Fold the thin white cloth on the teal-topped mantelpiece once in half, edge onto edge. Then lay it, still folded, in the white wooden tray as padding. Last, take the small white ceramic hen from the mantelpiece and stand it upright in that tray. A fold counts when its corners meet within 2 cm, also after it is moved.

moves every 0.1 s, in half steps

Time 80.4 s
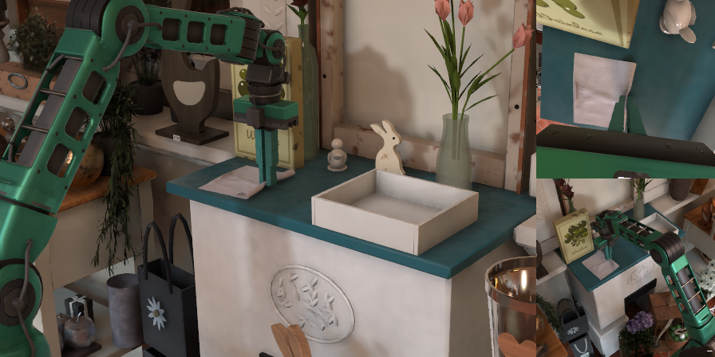C520 R494656685500600500581500442006e430556605

R548474444500514500500
R556470438500516500500
R556464438500512500500
R557456440500508500500
R552448447
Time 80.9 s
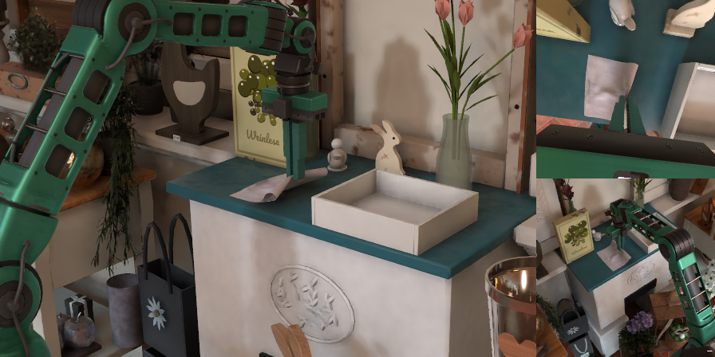C520 R509647669500600500574500433006e434554597

R553446448
R552448449
R549456452
R552464449
R554472446
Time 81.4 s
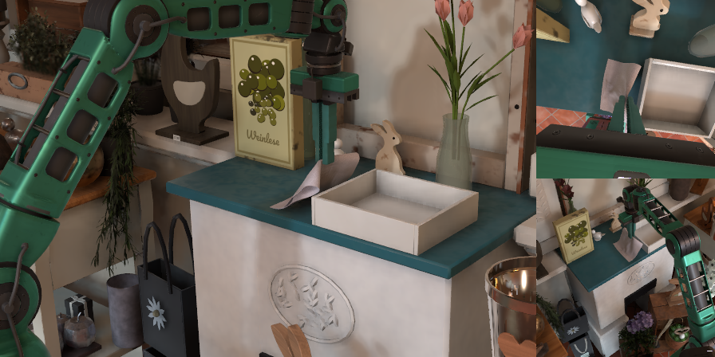C520 R522636657500600500574500433006e440554591

R556488448
R556502448
R556516448
R554524446
R553530448
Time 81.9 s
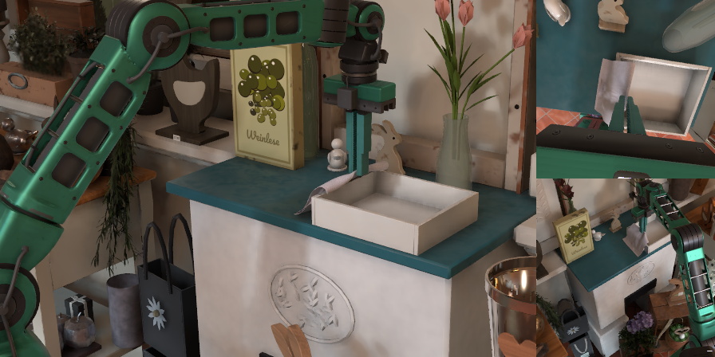C520 R538639643499600500574500433006e448557587

R553536448
R551536451500500497500
R548536454
R548536454
R545534454
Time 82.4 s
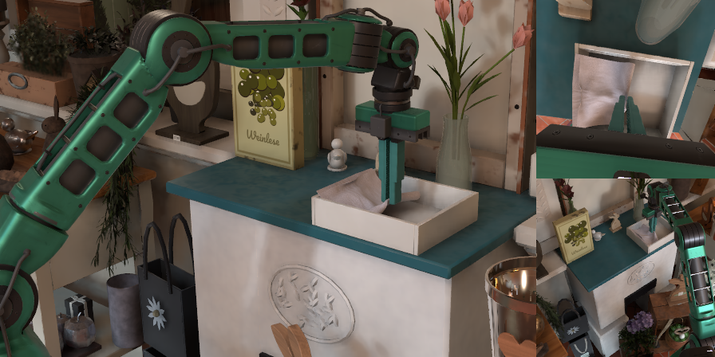C520 R551649631500600500574500433006e457563584

R543526457500500500500
R541520459
R539514462
R531508466501500498518
R518504478
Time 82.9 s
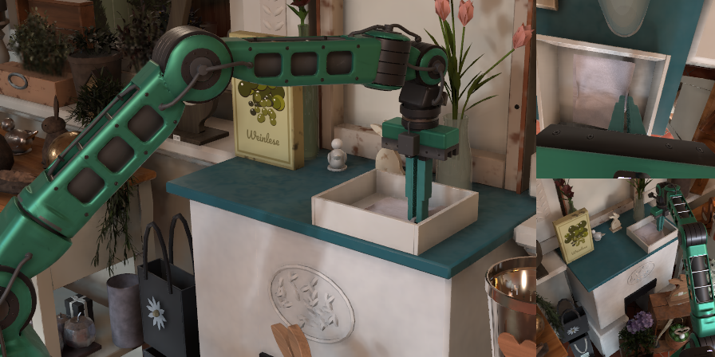C520 R561653621500600500574500433012e465569581

R505500491
hold
hold
hold
R498468499501496498503
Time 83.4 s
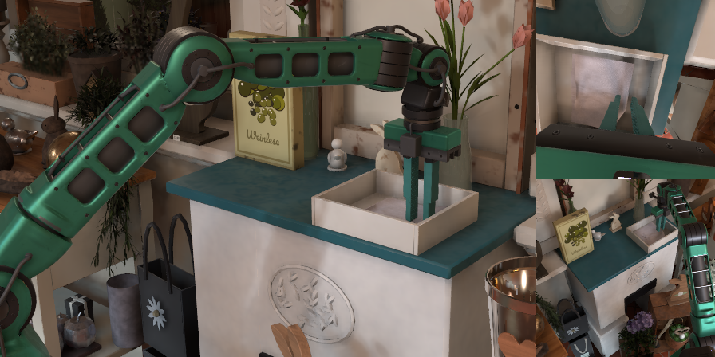C520 R562653621500600500574500433027e465569580

R499438502504490498507
R490414512507486495500
R479418529508486494510
R459436557509482492500
R445466579511478493508
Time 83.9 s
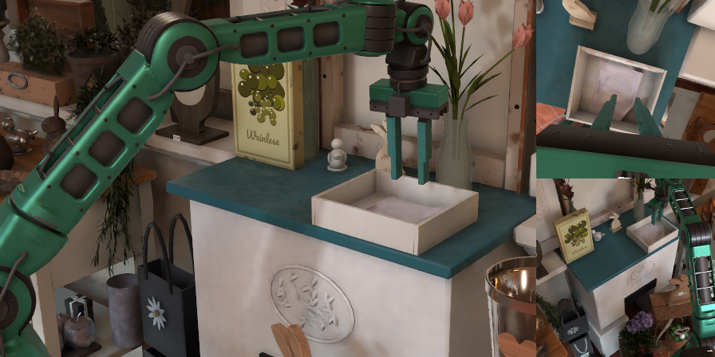C520 R556635630505600507583500444049e460563578

R435484592511478493500
R434492593509480492507
R430494598509480492500
R433496595509482492507
R433496595511482493500
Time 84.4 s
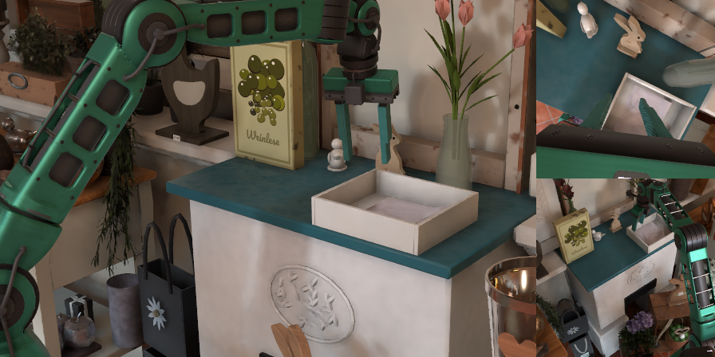C520 R542634653509598515591498458063e447556584

R431496596511482493508
R435496595509482495500
R433496600509480492510
R446498598509480492500
R456500598511478493505
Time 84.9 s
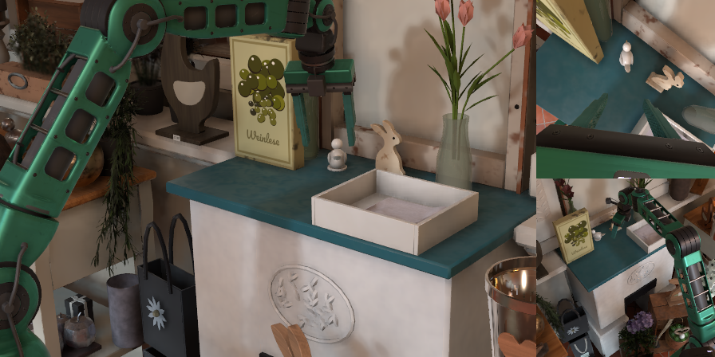C520 R524634682512596526597494476086e439553591

R479506599511480493500
R498508597509484495506
R521512587507488495500
R535514580508486494504
R534512566508488494500
